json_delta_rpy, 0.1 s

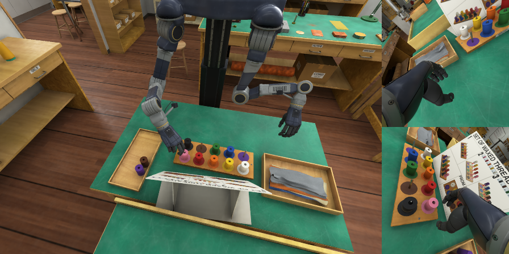R 485 -95 113, 0 1 -100, 54 84 1, 50, tips 15 14 125, 24 79 125, 6 79 125, -10 41 66, -21 39 60. L 234 427 95, 0 -12 -99, -100 0 0, 47, tips 15 -16 124, 21 -78 125, 4 -78 125, -13 -78 122, -28 -80 109. Base. Camera 924 78 836, -62 -14 -77, -22 98 0

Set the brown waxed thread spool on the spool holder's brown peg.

{"right": {"position": {"x": 7.4, "y": -17.6, "z": -1.2}, "rotation": {"roll": -0.1, "pitch": -0.2, "yaw": 0.7}}, "left": {"grip": 0.48}}
